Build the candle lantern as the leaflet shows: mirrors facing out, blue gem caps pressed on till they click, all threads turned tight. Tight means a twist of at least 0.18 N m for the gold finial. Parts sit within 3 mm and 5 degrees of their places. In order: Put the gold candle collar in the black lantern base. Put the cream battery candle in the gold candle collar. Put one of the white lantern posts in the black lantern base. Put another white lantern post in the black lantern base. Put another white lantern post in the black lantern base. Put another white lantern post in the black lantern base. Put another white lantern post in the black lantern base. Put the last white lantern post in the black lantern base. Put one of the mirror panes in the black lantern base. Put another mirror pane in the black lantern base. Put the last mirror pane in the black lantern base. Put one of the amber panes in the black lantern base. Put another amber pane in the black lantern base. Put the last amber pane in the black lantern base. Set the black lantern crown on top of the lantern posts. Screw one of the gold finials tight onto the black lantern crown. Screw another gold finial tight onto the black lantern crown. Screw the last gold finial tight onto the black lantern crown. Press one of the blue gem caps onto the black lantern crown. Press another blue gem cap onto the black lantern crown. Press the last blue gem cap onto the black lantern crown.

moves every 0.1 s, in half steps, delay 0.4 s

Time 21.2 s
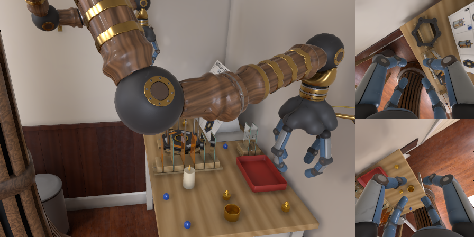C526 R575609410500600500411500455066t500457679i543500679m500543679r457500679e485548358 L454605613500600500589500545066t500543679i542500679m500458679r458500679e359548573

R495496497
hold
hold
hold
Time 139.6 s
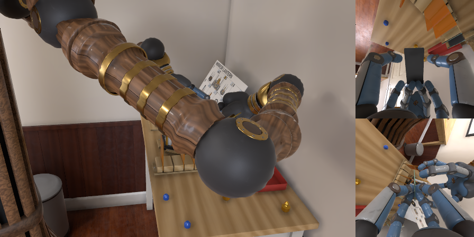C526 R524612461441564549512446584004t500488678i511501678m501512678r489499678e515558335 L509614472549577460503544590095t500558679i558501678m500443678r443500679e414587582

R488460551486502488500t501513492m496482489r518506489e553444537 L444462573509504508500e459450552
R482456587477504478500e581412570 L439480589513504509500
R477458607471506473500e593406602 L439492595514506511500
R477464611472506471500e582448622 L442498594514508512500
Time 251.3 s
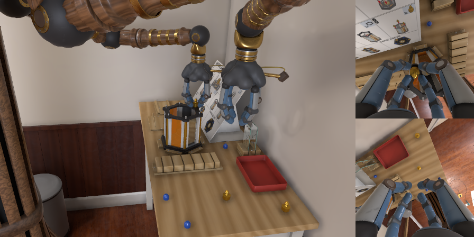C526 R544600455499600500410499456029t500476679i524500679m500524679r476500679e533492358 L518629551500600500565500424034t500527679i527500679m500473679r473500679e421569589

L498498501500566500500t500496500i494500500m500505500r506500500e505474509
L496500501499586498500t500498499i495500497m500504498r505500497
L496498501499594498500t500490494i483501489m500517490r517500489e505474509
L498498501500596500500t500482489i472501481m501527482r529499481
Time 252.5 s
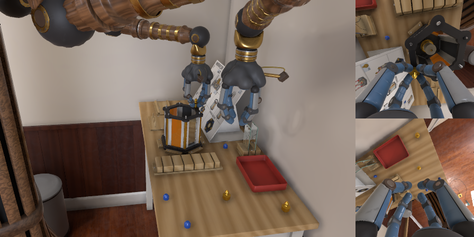C526 R544600455499600500410499456029t500476679i524500679m500524679r476500679e533492358 L518630551499600501420500440019t500519677i520500678m500480678r481500678e423555594

L498494499500594500500e508482500
L496494501500594500500
L496494499500594500500e507476502
L496494499500592500500
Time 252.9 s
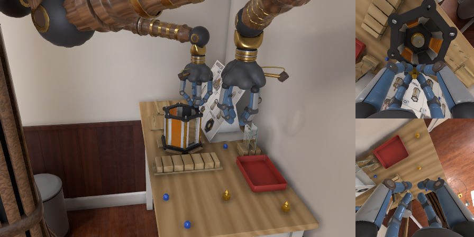C526 R544600455499600500410499456029t500476679i524500679m500524679r476500679e533492358 L518630551500600500400500509019t500519677i519500678m500480678r481500678e423550595

L498494499500592500500
L498494501500594500500e508486498
L496494501499594498500
L496494499499594498500e506482500
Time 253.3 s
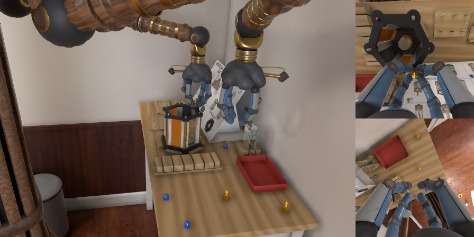C526 R544600455499600500410499456029t500476679i524500679m500524679r476500679e533492358 L518630551500600500431500573019t500519677i519500678m500480678r481500678e424546596

L496494499500594500500
L498494499500582500500
L498494499500568500500e504488499
L496494501500560500500r530498480
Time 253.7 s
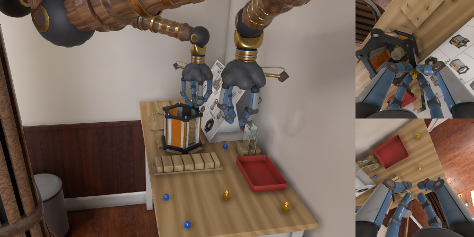C526 R544600455499600500410499456029t500476679i524500679m500524679r476500679e533492358 L518630551500600500498500600019t500519678i519500678m500480678r481500678e424542596

L496494501500558500500
L496494499499558498500
L496494499499558498500e506490498
L496494499500558500500
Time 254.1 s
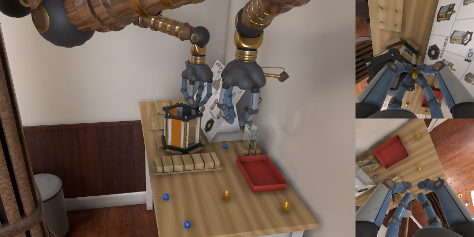C526 R544600455499600500410499456029t500476679i524500679m500524679r476500679e533492358 L518630551500600500552500586019t500519677i519500678m500480678r481500678e425540596

L498494499500558500500
L496494499500556500500
L496494501500556500500e504490499
L496494501500540500500
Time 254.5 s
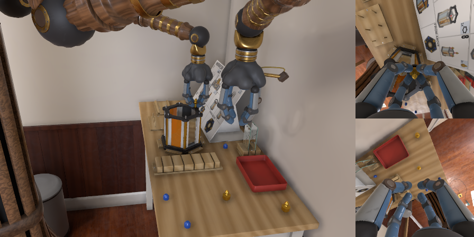C526 R544600455499600500410499456029t500476679i524500679m500524679r476500679e533492358 L518630551500600500584500554019t500519678i519499678m499480678r481501678e425538596

L496494499500518500500i470503480m503530481r531496480
hold
Lm505529480
hold
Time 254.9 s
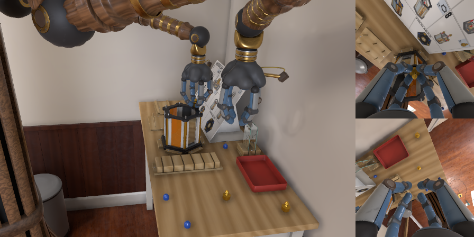C526 R544600455499600500410499456029t500476679i524500679m500524679r476500679e533492358 L518630551500600500598500519019t500519678i519498678m498480678r481502678e426537596

L496494499500510500500i470505480m506530480r531494479
L496494499500522500500
L496494499500530500500
L498494499500532500500
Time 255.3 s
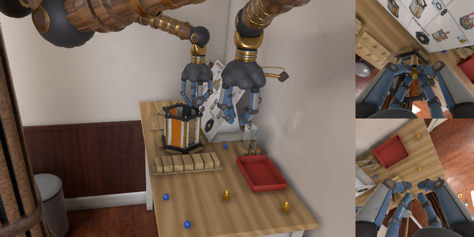C526 R544600455499600500410499456029t500476679i524500679m500524679r476500679e533492358 L518630551500600500598500517019t500519678i519498678m498480678r481502678e426537596

L498494499500524500500
hold
L496494501i470506480m506529480r531493479
hold
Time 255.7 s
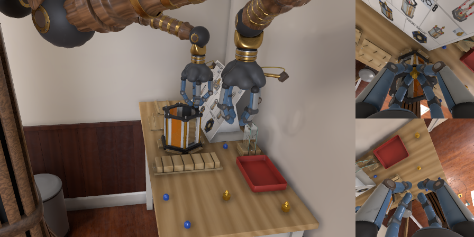C526 R544600455499600500410499456029t500476679i524500679m500524679r476500679e533492358 L518630551500600500600500498019t500519678i519499678m499480678r481501678e426537596

hold
hold
hold
L496490499
Li470507480m507530480r531492479
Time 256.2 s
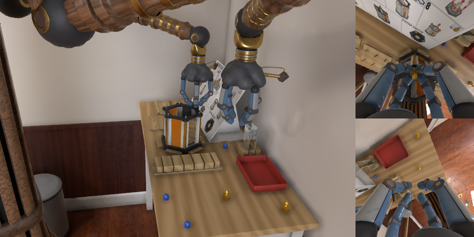C526 R544600455499600500410499456029t500476679i524500679m500524679r476500679e533492358 L518630551500600500600500494019t500519678i519499678m498480678r481501678e426537596

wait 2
R495494497500496500500t500494500i506500500m500505500r495500500 L498490501t500490494i484504491m504516491r517496491
R494496493500494500500 Lt500499500i499500500m500501500r501500500
R493520490500490500500m500505500 Lt500501500i501500500m500499500r499500500
R492550486500486500500 Lt500501499i501500499m500499499r499500499
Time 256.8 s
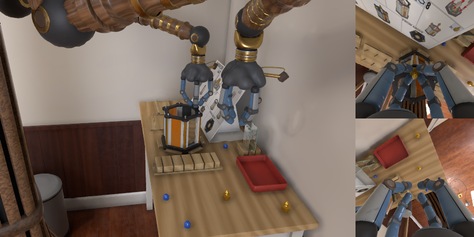C526 R544600455499600500410499456029t500476679i524500679m500524679r476500679e533492358 L518630551500600500600500494019t500519678i519499678m499480678r480501678e426537596

R491578484500484500500r499500500e515548502 L496494501t500501499i501500499m500499499r499500499
R490596482499482498500e517556501 L496494501t500502499i502500499m500498499r498500499
R491600484499482498500e516566506 L496478501t500508500i508501500m501493500r492499499
R492600486499484498500e514568506 L494458502t500507501m501493501r493499500e501476502
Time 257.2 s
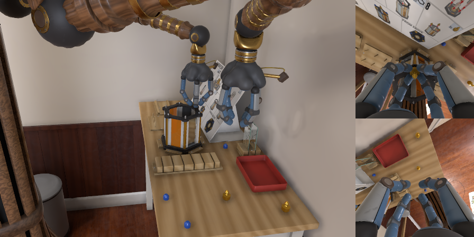C526 R543604454499600500413499451039t500470679i529500679m500529679r471500679e533496357 L518629551500600500600500494024t500522679i522498679m498478679r478501680e426536596

R493594490501490498500e512566507 L488440510500496500500i506501501e492462509
R493590492502494499500e511562509 L478432523500488500500m501497501
R494588495e511566516 L456448549500474500500
R495582497499498498500 L438466573498464501500
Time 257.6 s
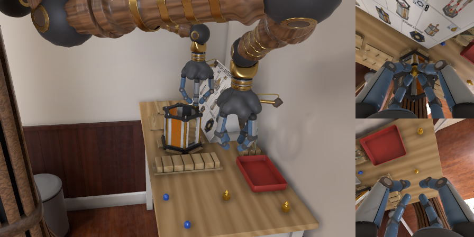C526 R542625450499600499421499439040t500470679i530500679m500530679r471500679e536510357 L518625551500600500600500493032t500526678i525499678m499475678r474501678e425533597

R496572499 L428474588498458501500
R498560501 L423472592500454500500e415484538
R498538499 L422472590501452502500e416478533
R498516499 L424472589499454502500e416486527
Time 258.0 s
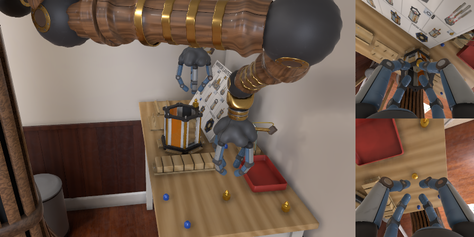C526 R541646448499600500423499436040t500470679i530500679m500530679r471500679e538524359 L511613559500600500600500508039t500529679i529500679m500471679r471500678e414526604

R498504499 L424472589499454502500e417488523
L424476589501454502500e417486516
R498498501 L428478588500456500500e424484512
L431478583500458500500e429490508
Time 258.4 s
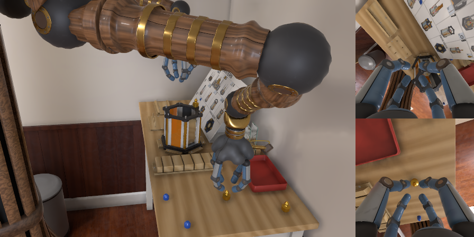C526 R541658448499600500424499435040t500470679i530500679m500530679r471500679e538531361 L495607580501600500591499542039t500529679i529500679m500471679r471500678e393522612

L434476580501460502500e433488505
L436486573501462502500e444490502
L452492556501472502500
L469498536500482500500
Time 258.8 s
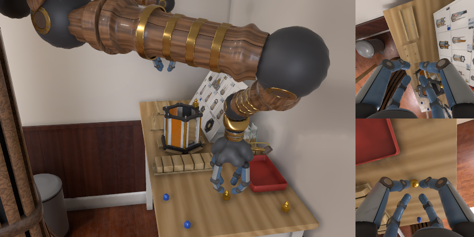C526 R541658448500600500424500436040t500470679i530500679m500530679r471500679e538531361 L479602600501600500571500571039t500529679i529500679m500471679r471500678e373519615

L484500517500490500500
hold
hold
hold
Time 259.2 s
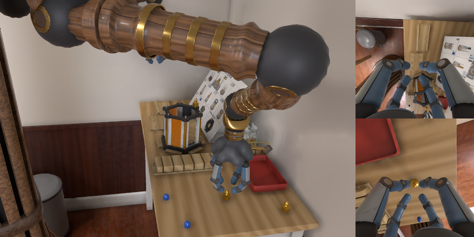C526 R541658448500600500424500436040t500470679i530500679m500530679r471500679e538531361 L467599614501600500551500586039t500529679i529500679m500471679r471500678e362518616

hold
hold
L498502499
L499504496
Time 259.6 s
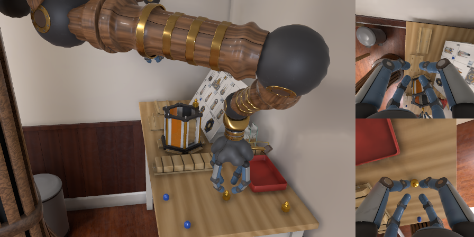C526 R541658448500600500424499436040t500470679i530500679m500530679r471500679e538531361 L466599616500600500548500588039t500529679i529500679m500471679r471500678e362518616

hold
hold
hold
R500514500500498500500
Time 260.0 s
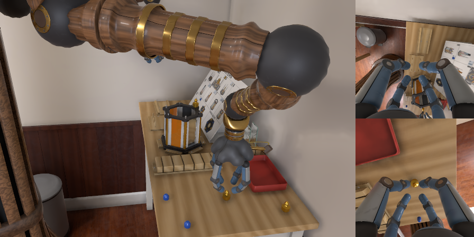C526 R541658448500600500424499436040t500470679i530500679m500530679r471500679e538531361 L466600615500600500548500588039t500529679i529500679m500471679r471500678e362518616

R500528500
R500536500
R498538499
R498534499501500498500
R498526499
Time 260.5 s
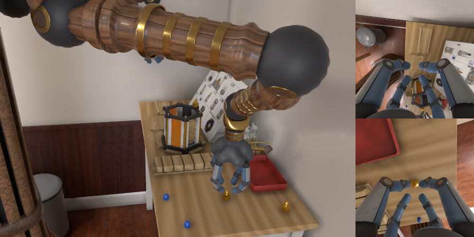C526 R541661448499600500424499435040t500470679i530500679m500530679r471500679e539534361 L466600615500600500548500588039t500529679i529500679m500471679r471500678e362518616

R498512499
hold
R498498499500500500500
hold
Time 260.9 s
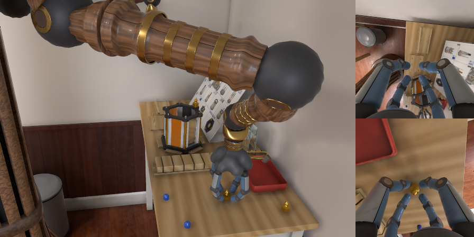C526 R541669448500600500424500435040t500470679i530500679m500530679r471500679e538539362 L466600615500600500548500588039t500529679i529500679m500471679r471500678e362518616

R500500500t500503500i498500500m500497500r503500500
Rt500505500i496500500m500495500r505500500
R500498500t500505500i496500500r505500500
Rt500505500i495500500m500495500r506500500
Rt500505500i495500500m500495500r506500500
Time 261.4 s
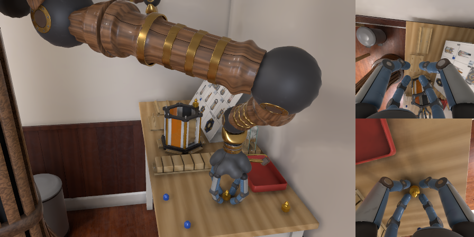C526 R541670448500600500424500435040t500470679i530500679m500530679r471500679e538540363 L466600615500600500548500588039t500529679i529500679m500471679r471500678e362518616

Rt500505500i495500500m500495500r506500500
Rt500505500i495500500m500495500r506500500
Rt500501500i495500500m500499500r502500499
Rt500503498i496500498m500495497r505500497
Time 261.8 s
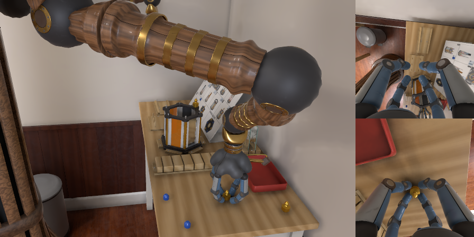C526 R541670448500600500424500435028t500476679i525500679m500524679r476500679e538540363 L466600615500600500548500588039t500529679i529500679m500471679r471500678e362518616

Rt500508496i490500494m500488494r512500493
Rt500512493i484500490m500482490r519500490
Rt500509495i487500493m500486493r515500492
R498494499m499487493
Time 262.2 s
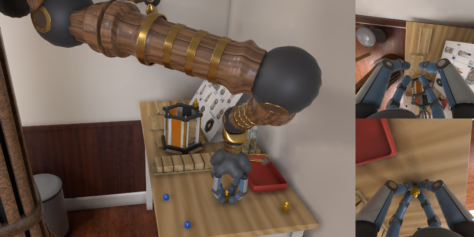C526 R541670448500600500424500435023t500479680i522500680m500522680r479500680e538540363 L466600615500600500548500588039t500529679i529500679m500471679r471500678e362518616

R497478503500498500500
R493460511500496500500i488501494
R484440530500488500500
R473430550500478500500
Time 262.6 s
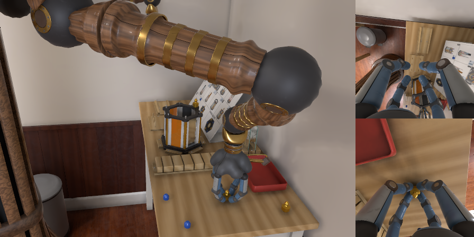C526 R541670448500600500424500435020t500481678i521499678m501520679r481500679e538539363 L466600615500600500548500588039t500529679i529500679m500471679r471500678e362518616

R466430567500472500500i487501493m498486493r514499493
R460434577500468500500t500510494i485501491m498484491r516499491
R460440583498466501500t500509496i487502493m498486493r514499493e528464588
R457444586501464502500m498487493e525466593
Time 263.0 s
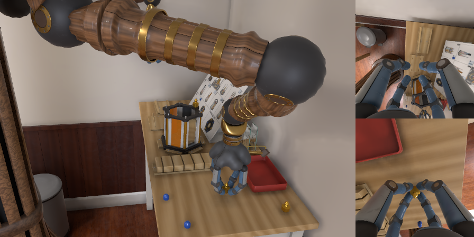C526 R539660453500600500429500430020t500481678i521499678m501520679r481500679e541532366 L466600615500600500548500588039t500529679i529500679m500471679r471500678e362518616

R455446588501464502500t500508496i488501494e520476590
R453448589500464500500t500509495i487501494m499486493r515499492e515480594 Le506500500
R454448591500462500500i488501494m499487493r514499492
R454450591500460500500
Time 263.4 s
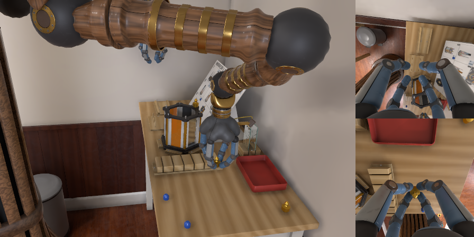C526 R531646471500600500449500414020t500481678i520500678m500520679r481500679e547523383 L466600615500600500548500588039t500529679i529500679m500471679r471500678e362518616

R455450593500462500500t500510495i486501493m499485492r516499492
R454452591501462502500t500511494i484501491m499483491r518499490e497482595
R455454588502462501500t500512493i482501490m499481490r519499489e492482592
R456460584502464499500e489490589
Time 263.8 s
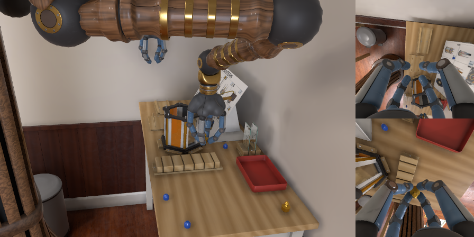C526 R521634491500600500476500403020t500481678i520500678m500520679r481500679e549518404 L466600615500600500548500588039t500529679i529500679m500471679r471500678e362518616

R465482565500472500500e489504574
R477506542500482500500e491514553
R489514520502490501500t500510495i485501492m499484491r516499491
R497510503t500508496i488501494m499487493r514499493
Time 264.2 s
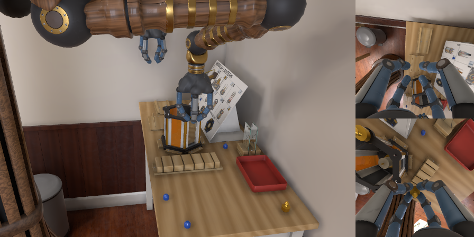C526 R511624512500600500506500400020t500481678i520500678m500520679r481500679e548514425 L466600616500600500548500588039t500529679i529500679m500471679r471500678e362517616

R501504496
hold
hold
hold
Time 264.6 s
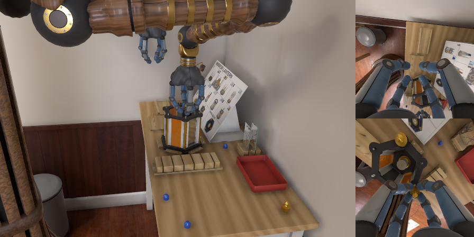C526 R507625521500600500519500402020t500481678i520500678m500520679r481500679e546517432 L466600616500600500548500588039t500529679i529500679m500471679r471500678e362518616

L499498498
hold
R500500494
hold
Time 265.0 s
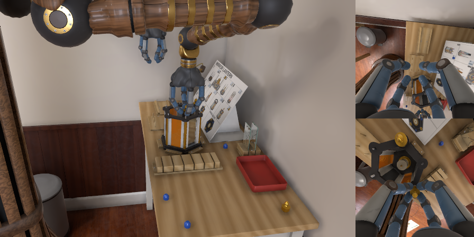C526 R507625521500600500518500402020t500481678i520500678m500520679r481500679e546517432 L466600615500600500548500588039t500529679i529500679m500471679r471500678e362518616

R501498496
hold
hold
R498500499500502500500
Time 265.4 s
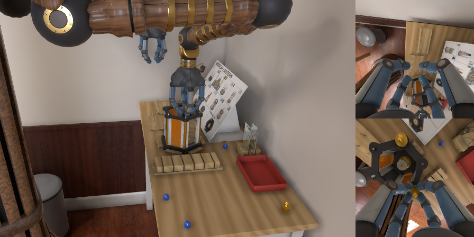C526 R507625521500600500518500402020t500481678i520500678m500520679r481500679e547517431 L466600616500600500548500588039t500529679i529500679m500471679r471500678e362518616

R497504497500504500500
R497510497
R499514496
R499514496502500499500
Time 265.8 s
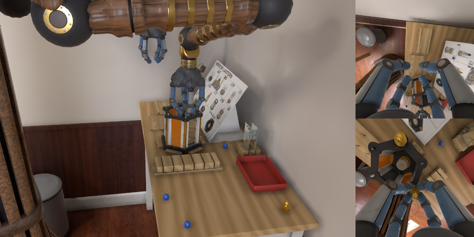C526 R507625521499600500518500402020t500481678i520500678m500520679r481500679e547517432 L466600616500600500548500588039t500529679i529500679m500471679r471500678e362518616

R499514498
hold
hold
Rt500510495i486500493m499485492r516500492
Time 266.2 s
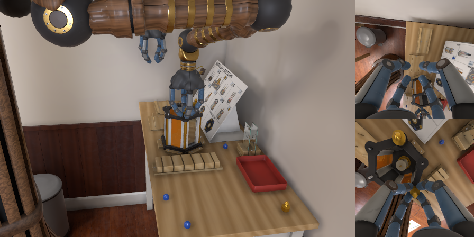C526 R506628521500600500517500401020t500481678i520500678m500520679r481500679e547519432 L466600616500600500548500588039t500529679i529500679m500471679r471500678e362518616

Rt500511494i484500491m499483491r518500490
R499502496500502500500t500512493i482500490m499481490r520500489
R499502496500512500500
R499502498501524502500
R501502498501548502500r519499489e500508500
R501502498500570500500
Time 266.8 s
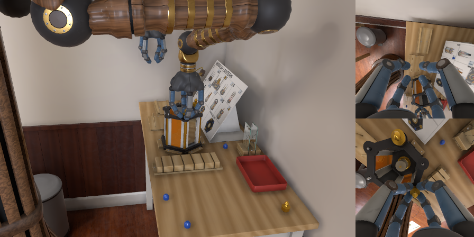C526 R506629521500600501516501401020t500481678i520500678m500520679r481500679e547520432 L466600616500600500548500588039t500529679i529500679m500471679r471500678e362518616

R501502498500582500500
R501502498500590500500e501516498
R501502496498594501500i482502490m497481489r519498489
R501502496499594502500e499516502
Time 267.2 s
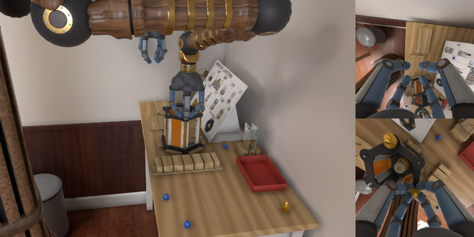C526 R506629521499600501488501401019t500481678i520499678m501520678r481501679e547521431 L466600615500600500548500588039t500529679i529500679m500471679r471500678e362518616

R499502498501592502500
R499502496500592500500
R499502496498594501500e499518502
R499502496498594501500
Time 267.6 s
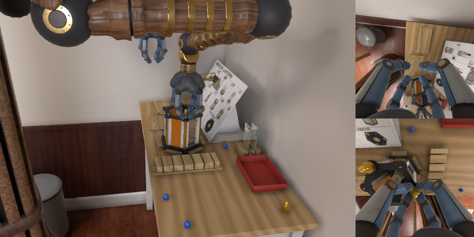C526 R507629521499600500428499431019t500481678i520499678m501520678r481500679e547524430 L466600616500600500548500588039t500529679i529500679m500471679r471500678e362518616

R499502496498592501500e501518496
R499502496501592502500
R499502496501594502500e500520494
R499502496499594502500
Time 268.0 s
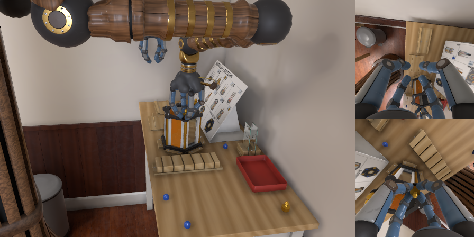C526 R507629521499600501400499495019t500481678i520500678m500520678r481500679e547527429 L466600616500600500548500588039t500529679i529500679m500471679r471500678e362517616

R499502496499592502500
R499502496498592501500e499524496
R499502496498592501500e498518501
R499502496501592502500
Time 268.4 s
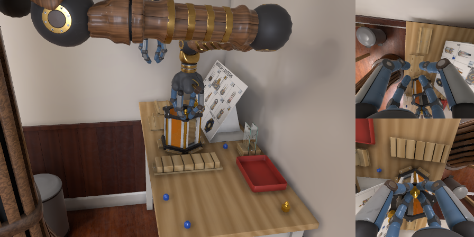C526 R507629521499600502422498562019t500481678i520500678m500520678r481500679e547531427 L466600615500600500548500588039t500529679i529500679m500471679r471500678e362518616

R499502496501594502500e498524494
R499502496499594502500
R498502499498592501500
R499502498500592500500e496528499
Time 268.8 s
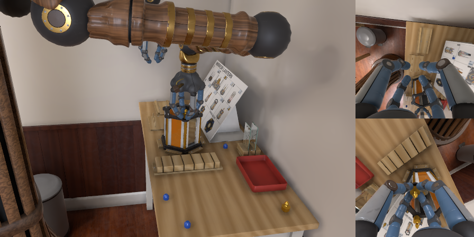C526 R507629521499600501481499598019t500481678i520500678m500520678r481500679e547536425 L466600616500600500548500588039t500529679i529500679m500471679r471500678e362518616

R499502498501594502500m497482490r519498489
R499502498501594502500e495528497
R499502498500592500500
R499502498500592500500e494530500
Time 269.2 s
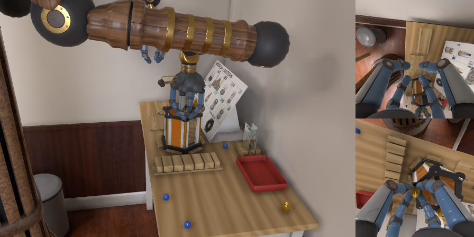C526 R507629520499600501550499587019t500481678i520499678m500520678r481500679e547540425 L466600616500600500548500588039t500529679i529500679m500471679r471500678e362518616

R499502498501594502500
R499502498501594502500e493534496
R499502498500596500500
R499502498498596501500e490534503
